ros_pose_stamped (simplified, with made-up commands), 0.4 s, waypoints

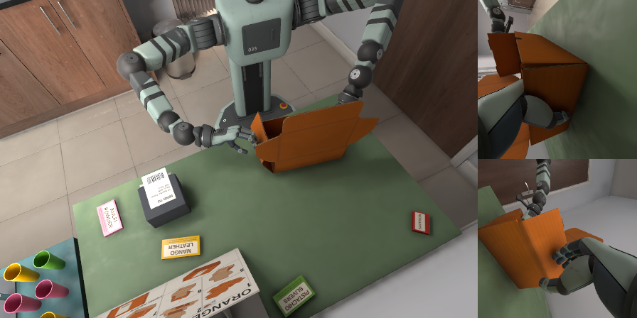R 552 -163 91, 46 62 -64, 2 71 71, 38, tips 13 13 104, 17 64 106, 4 65 105, -10 65 102. L 556 119 22, 58 3 -82, 1 100 4, 5, tips 11 -28 105, 17 -44 106, 4 -45 104, -11 -45 102. Base. Camera 1023 -252 821, -51 5 -86, 24 97 -9
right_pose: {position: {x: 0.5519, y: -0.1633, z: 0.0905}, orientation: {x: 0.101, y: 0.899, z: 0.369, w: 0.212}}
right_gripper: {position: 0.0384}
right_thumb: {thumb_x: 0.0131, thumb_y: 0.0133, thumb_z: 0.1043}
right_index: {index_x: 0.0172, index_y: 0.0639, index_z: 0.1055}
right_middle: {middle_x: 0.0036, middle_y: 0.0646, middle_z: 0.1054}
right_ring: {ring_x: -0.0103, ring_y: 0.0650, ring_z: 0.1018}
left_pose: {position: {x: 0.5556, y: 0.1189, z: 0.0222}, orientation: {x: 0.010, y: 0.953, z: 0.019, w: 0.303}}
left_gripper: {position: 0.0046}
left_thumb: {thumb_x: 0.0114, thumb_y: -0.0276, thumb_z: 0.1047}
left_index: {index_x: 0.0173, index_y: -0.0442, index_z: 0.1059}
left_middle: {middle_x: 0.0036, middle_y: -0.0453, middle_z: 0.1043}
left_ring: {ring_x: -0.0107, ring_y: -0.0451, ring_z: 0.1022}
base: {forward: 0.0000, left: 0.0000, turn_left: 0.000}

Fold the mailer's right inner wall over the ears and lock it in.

right_pose: {position: {x: 0.5547, y: -0.1126, z: 0.0911}, orientation: {x: 0.101, y: 0.900, z: 0.368, w: 0.212}}
right_gripper: {position: 0.0385}
right_thumb: {thumb_x: 0.0130, thumb_y: 0.0133, thumb_z: 0.1045}
right_index: {index_x: 0.0182, index_y: 0.0651, index_z: 0.1056}
right_middle: {middle_x: 0.0037, middle_y: 0.0647, middle_z: 0.1054}
left_pose: {position: {x: 0.5555, y: 0.1223, z: 0.0051}, orientation: {x: 0.012, y: 0.951, z: 0.021, w: 0.307}}
left_gripper: {position: 0.0000}
left_thumb: {thumb_x: 0.0140, thumb_y: -0.0458, thumb_z: 0.0986}
left_index: {index_x: 0.0167, index_y: -0.0343, index_z: 0.1020}
left_middle: {middle_x: 0.0037, middle_y: -0.0433, middle_z: 0.1035}
left_ring: {ring_x: -0.0100, ring_y: -0.0428, ring_z: 0.1009}
